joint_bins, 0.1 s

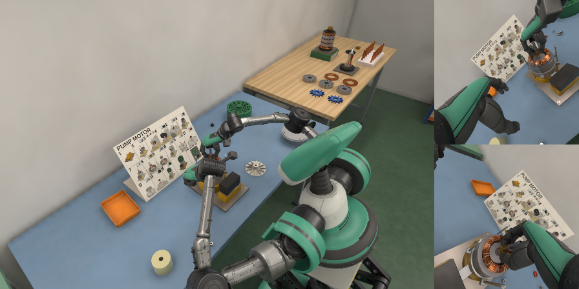R joints 121 22 -80 89 -102 75 -141, 594 49 191, 1 0 -100, 86 50 1, 15, tips 14 31 124, 24 60 125, 6 62 125, -10 43 56, -22 42 51. L joints 128 73 -67 121 94 -94 40, 467 242 260, -1 -1 -100, -99 17 1, 75, tips 15 -2 124, 23 -92 125, 6 -91 125, -10 -41 66, -21 -39 59. Torso joints 110. Base. Camera -33 683 1056, 51 -55 -66, -75 -66 -3

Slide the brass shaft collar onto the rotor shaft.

127 128 127 128 127 127 128 1 128 128 128 128 128 128 128 128 128 128 128 128 128 128 128 128 128 128 128 128 128 128 199 128 128 128 128 128 128 128 128 128 128 128 128 128 128 128 128 128 128 128
